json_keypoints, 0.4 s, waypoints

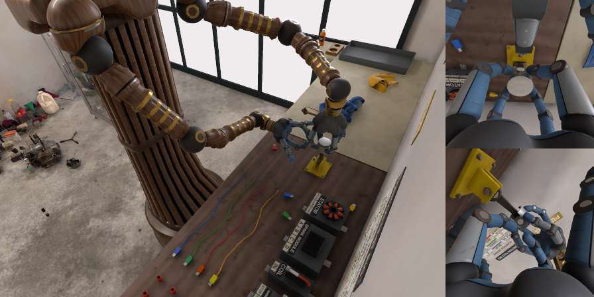R 671 276 146, 100 1 -1, 1 0 100, 22, tips 0 -21 162, 144 0 160, 0 21 163, -144 0 159. L 737 274 156, 0 0 -100, -74 67 0, 46, tips 0 33 178, 32 0 178, 0 -33 178, -34 0 178. Base. Camera 945 -613 1016, -47 52 -71, 79 61 -8
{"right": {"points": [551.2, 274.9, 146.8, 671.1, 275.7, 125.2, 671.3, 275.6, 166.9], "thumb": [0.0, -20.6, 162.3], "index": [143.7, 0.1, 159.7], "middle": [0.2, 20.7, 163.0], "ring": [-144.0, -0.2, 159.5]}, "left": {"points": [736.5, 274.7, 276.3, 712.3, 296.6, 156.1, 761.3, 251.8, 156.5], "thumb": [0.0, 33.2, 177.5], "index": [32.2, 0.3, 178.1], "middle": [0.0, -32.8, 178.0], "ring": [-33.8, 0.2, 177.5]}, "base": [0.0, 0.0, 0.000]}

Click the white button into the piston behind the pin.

{"right": {"points": [551.1, 274.1, 148.2, 671.0, 274.8, 126.5, 671.3, 274.8, 168.4], "thumb": [0.0, -20.7, 162.3], "index": [146.4, 0.1, 157.1], "middle": [0.3, 21.2, 162.7], "ring": [-146.5, -0.2, 157.0]}, "left": {"points": [736.2, 274.1, 275.9, 717.5, 290.9, 155.7, 755.6, 256.1, 156.0], "thumb": [-1.0, 20.1, 171.6], "index": [19.0, 0.2, 172.9], "middle": [-1.0, -15.7, 170.4], "ring": [-13.8, 1.4, 168.7]}, "base": [0.2, 0.1, 0.000]}
